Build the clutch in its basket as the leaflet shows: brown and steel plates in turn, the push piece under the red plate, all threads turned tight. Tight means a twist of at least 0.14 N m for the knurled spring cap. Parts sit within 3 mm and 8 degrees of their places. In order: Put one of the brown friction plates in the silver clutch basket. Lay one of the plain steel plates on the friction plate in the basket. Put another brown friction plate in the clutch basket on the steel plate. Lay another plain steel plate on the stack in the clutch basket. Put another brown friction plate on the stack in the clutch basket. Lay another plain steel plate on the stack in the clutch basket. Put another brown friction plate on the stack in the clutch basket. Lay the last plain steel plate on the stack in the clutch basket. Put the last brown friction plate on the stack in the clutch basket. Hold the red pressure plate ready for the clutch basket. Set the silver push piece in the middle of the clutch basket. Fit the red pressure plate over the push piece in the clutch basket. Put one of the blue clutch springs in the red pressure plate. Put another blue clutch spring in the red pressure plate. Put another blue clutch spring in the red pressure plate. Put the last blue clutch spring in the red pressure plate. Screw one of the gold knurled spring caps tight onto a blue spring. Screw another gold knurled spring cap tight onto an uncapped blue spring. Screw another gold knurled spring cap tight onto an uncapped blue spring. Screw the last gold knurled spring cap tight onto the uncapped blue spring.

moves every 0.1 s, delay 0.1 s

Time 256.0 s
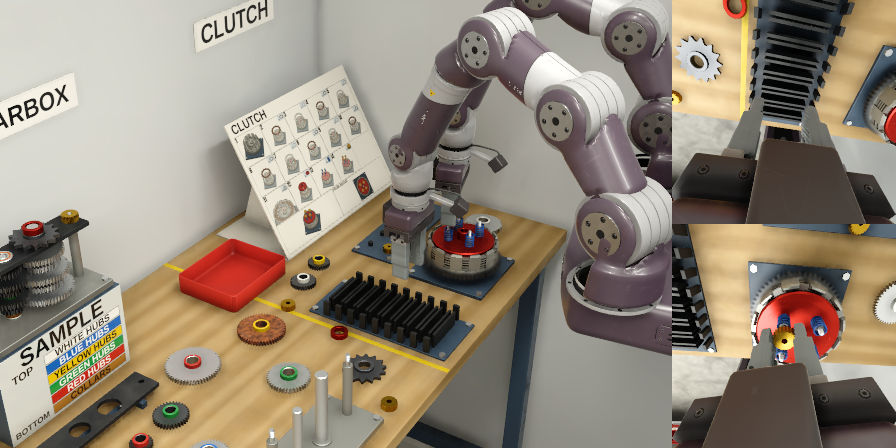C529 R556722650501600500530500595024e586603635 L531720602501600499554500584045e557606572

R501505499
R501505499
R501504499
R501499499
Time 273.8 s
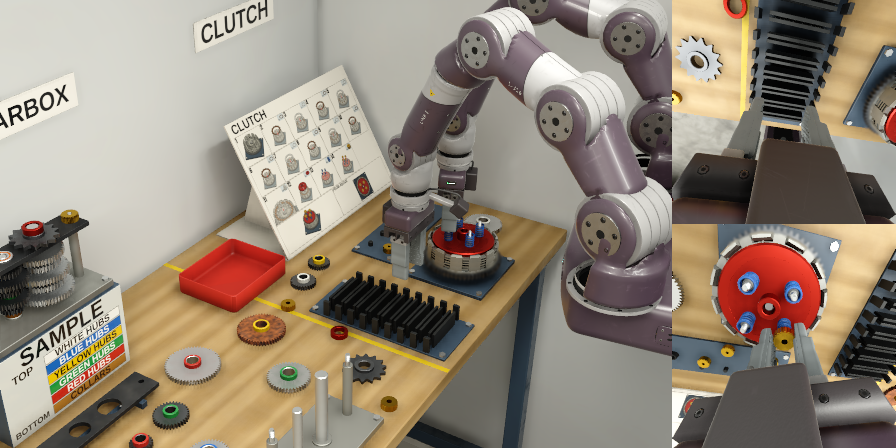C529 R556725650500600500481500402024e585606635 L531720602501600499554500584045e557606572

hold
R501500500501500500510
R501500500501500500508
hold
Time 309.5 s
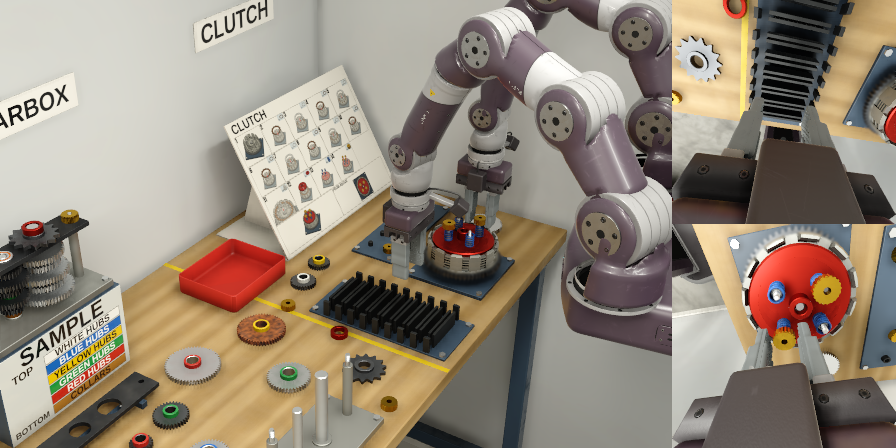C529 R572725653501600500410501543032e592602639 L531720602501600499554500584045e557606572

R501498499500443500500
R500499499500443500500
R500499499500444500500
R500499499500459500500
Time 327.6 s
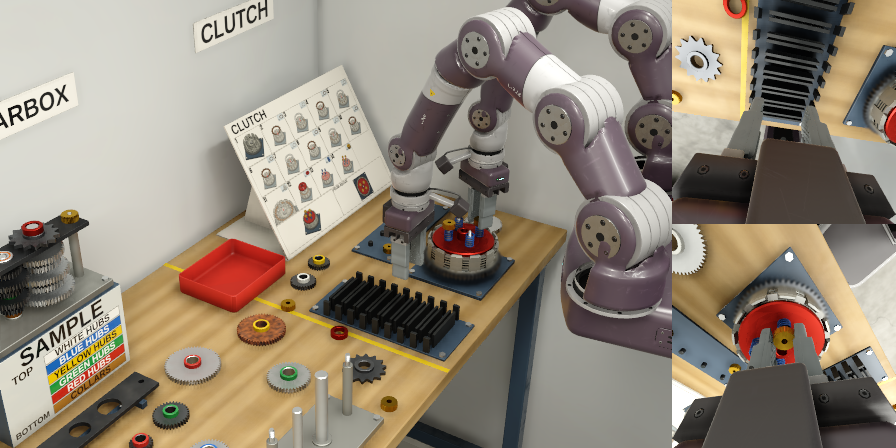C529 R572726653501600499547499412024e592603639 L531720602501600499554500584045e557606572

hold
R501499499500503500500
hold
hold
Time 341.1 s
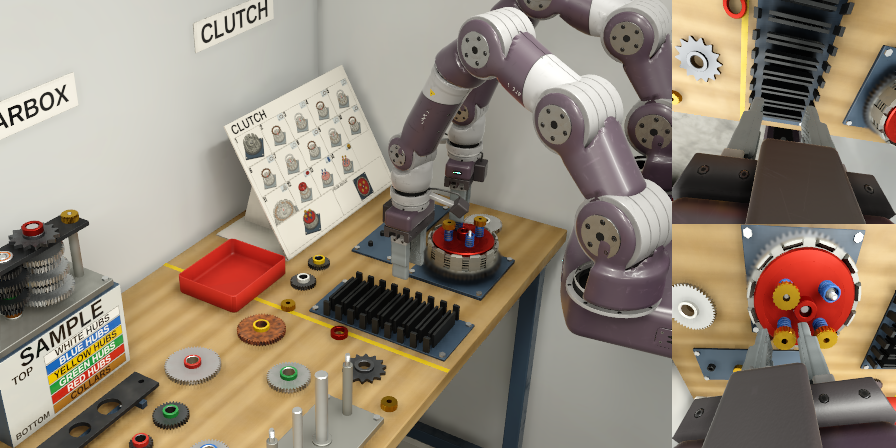C529 R562725659500600500467500406032e589606641 L531720602501600499554500584045e557606572

R501499499500456499500
R501499499500445500500
R501499499500443500500
R501499499500443500500
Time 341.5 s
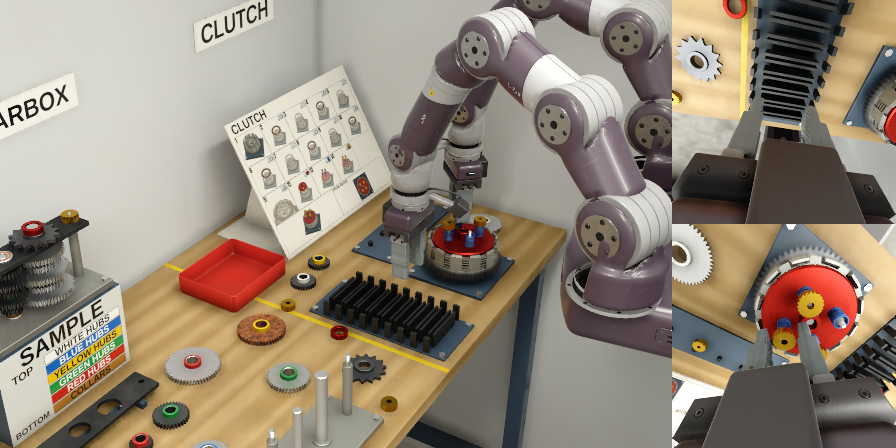C529 R562725659501600500529500404032e589606641 L531720602501600499554500584045e557606572

R501499499499443500500
R501499499499443500500
R500499499500443500500
R500499499500443500500
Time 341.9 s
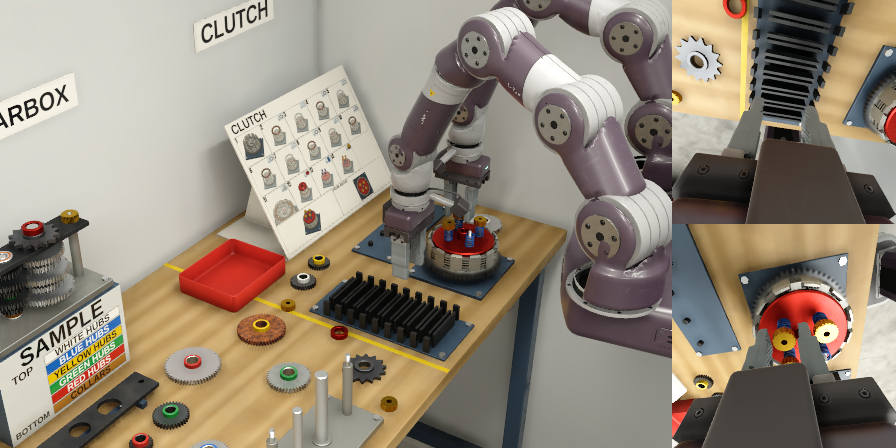C529 R562725659501600500590499456032e589606641 L531720602501600499554500584045e557606572

R501499499500443500500
R501499499500443500500
R501499499500443500500
R501499499500443500500
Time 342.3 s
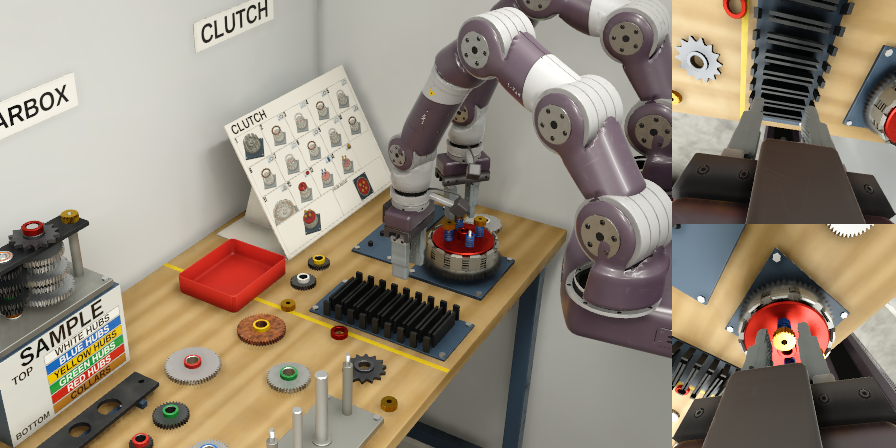C529 R562725659501600500593499537032e589606641 L531720602501600499554500584045e557606572

R501500499500443500500
R500499499500442500500
R500499499500443500500
R501499499500443500500
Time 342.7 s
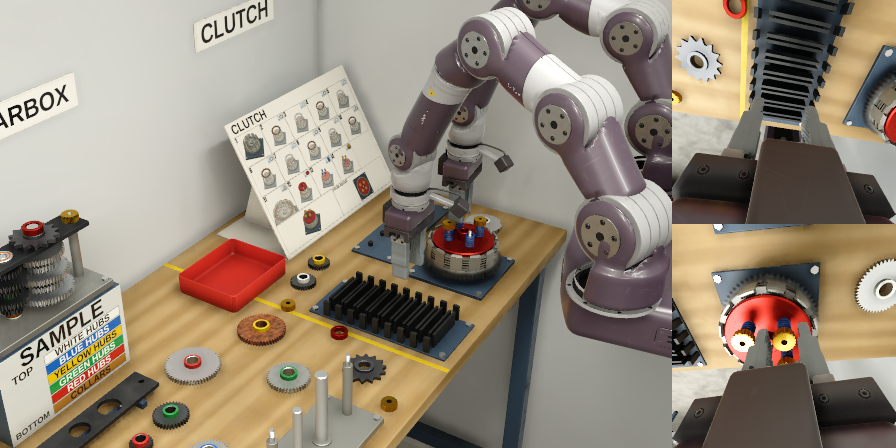C529 R562725659501600500535500594032e589606641 L531720602501600499554500584045e557606572

R501499499500443500500
R501499499500443500500
R500499499500443500500
R501499499500443500500
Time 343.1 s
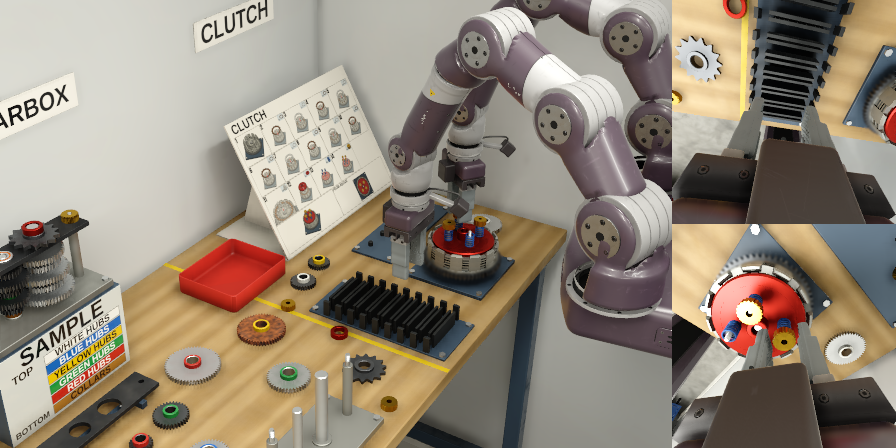C529 R562725659501600500455501590032e589606641 L531720602501600499554500584045e557606572

R501499499500443500500
R501499499500443500500
R500499498500442500500
R500499498500443500500
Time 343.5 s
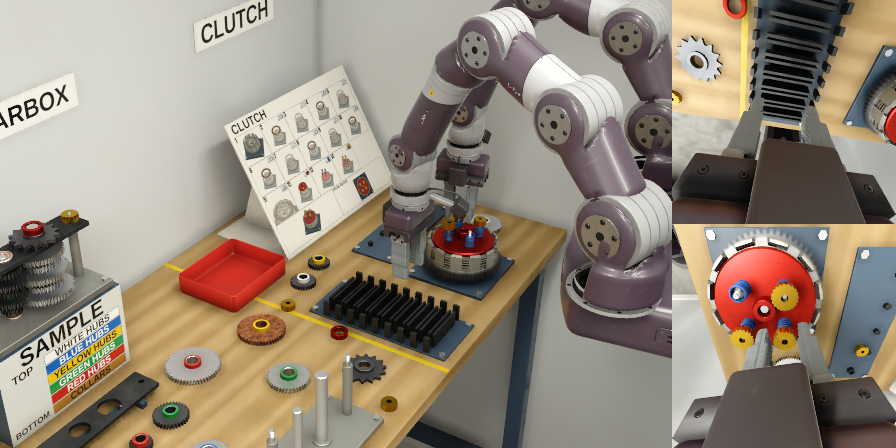C529 R562725659501600500404501528032e589606641 L531720602501600499554500584045e557606572

R501499499500443500500
R501499499500443501500
R501499499500446501500
R501499499500466500500
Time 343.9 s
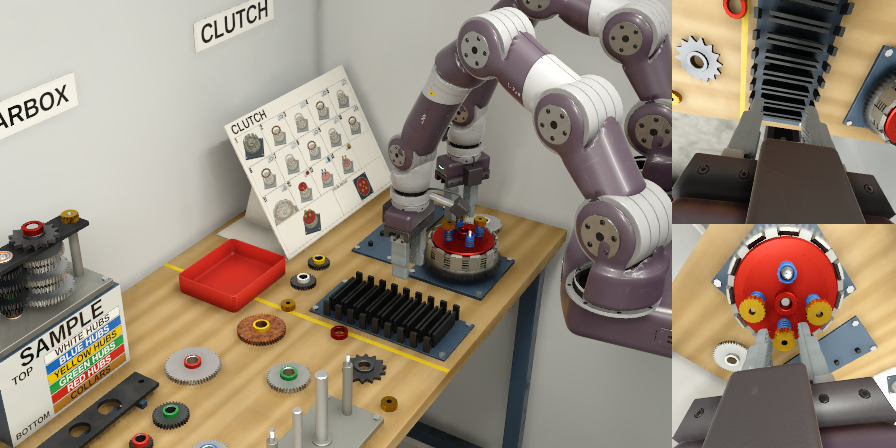C529 R562725659501600500415501448032e589606641 L531720602501600499554500584045e557606572

hold
hold
R500499499500500500468
hold
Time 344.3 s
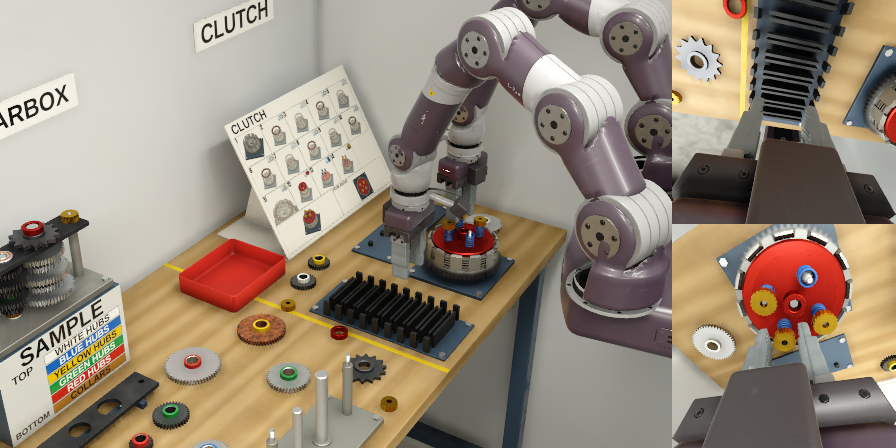C529 R562725659501600500427501432031e589606641 L531720602501600499554500584045e557606572

hold
hold
R501499499500504500500
R501499499500523500500
R501499499501544500500
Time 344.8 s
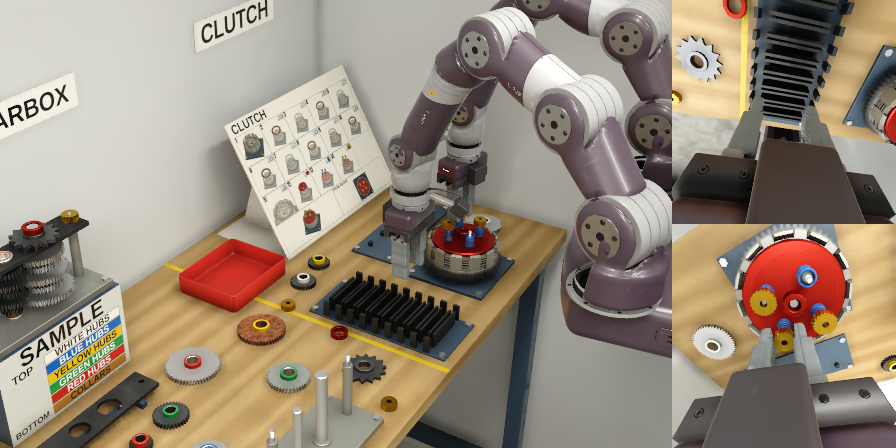C529 R562725659501600500426501433024e588606641 L531720602501600499554500584045e557606572

R501499499501555500500
R501499499500557500500
R501499499500557500500
R501499499501557500500
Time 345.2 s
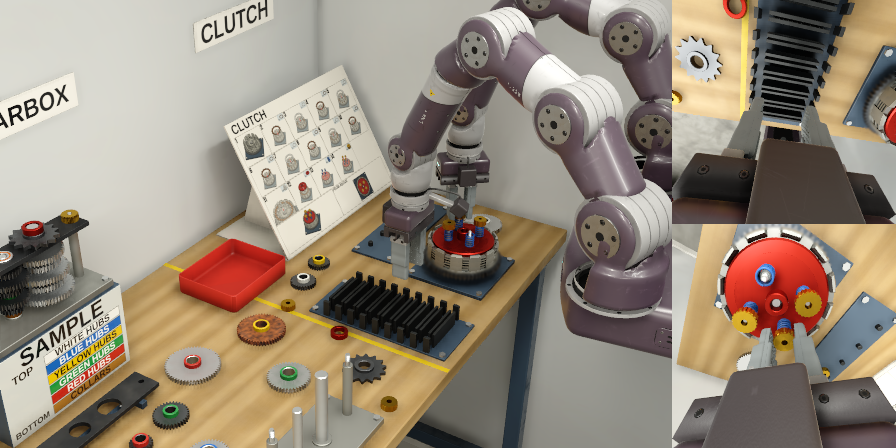C529 R562725659501600500400501498024e589606641 L531720602501600499554500584045e557606572

R501499499501557500500
R501499499500557500500
R501499499500557500500
R501499499500557500500
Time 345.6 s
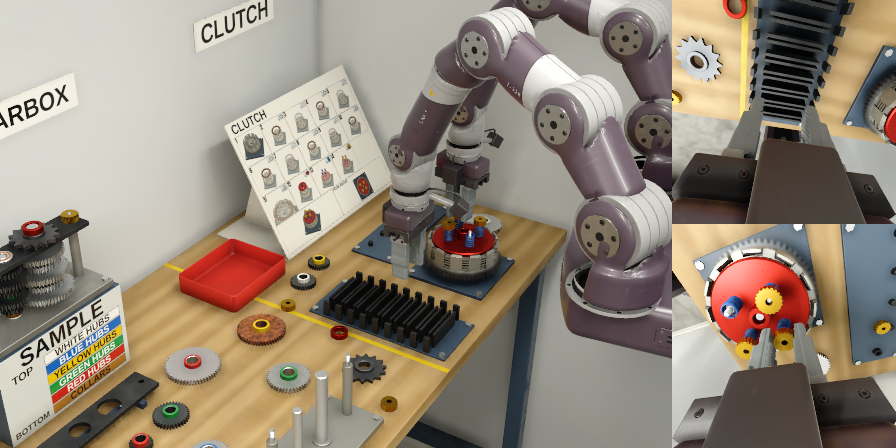C529 R562725659501600500431501572024e589606641 L531720602501600499554500584045e557606572

R501499499500558500500
R501499499501557500500
R501499499501557500500
R501499499500557500500
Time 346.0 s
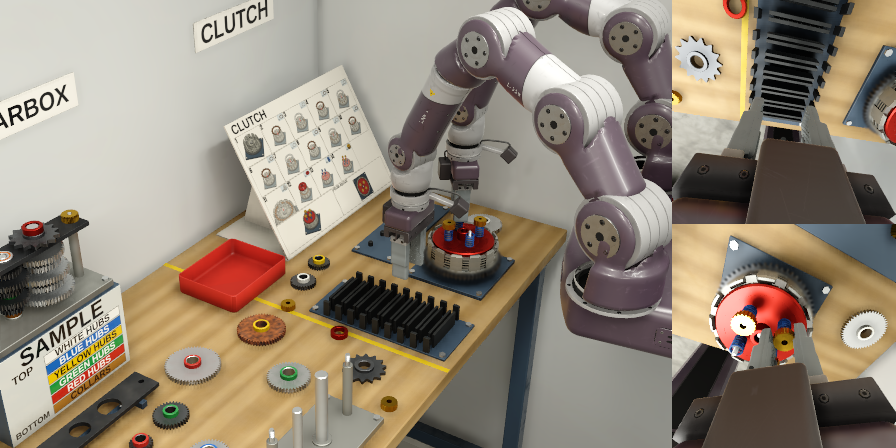C529 R562725659501600500506500600024e589606641 L531720602501600499554500584045e557606572

R501499499500557500500
R501499499500557500500
R501499499500557500500
R501499499500557500500
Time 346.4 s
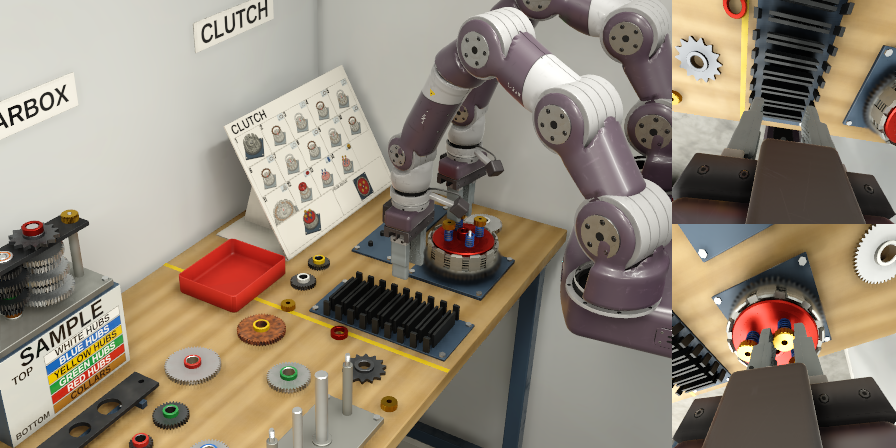C529 R562725659501600500578500563024e589606641 L531720602501600499554500584045e557606572

R501499499500557500500
R501499499500557500500
R501499499500557500500
R501499499500558500500
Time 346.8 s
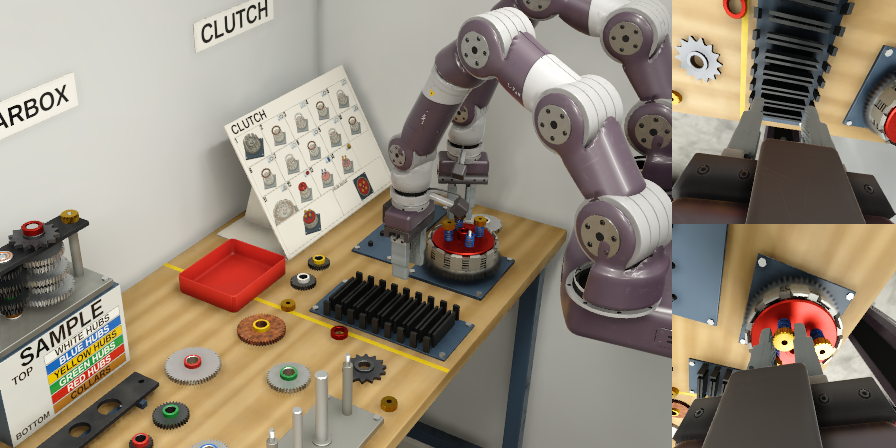C529 R562725659501600500599499486024e589606641 L531720602501600499554500584045e557606572

R501499499500557499500
R501499499500557499500
R501500499500557500500
R501500499500558500500
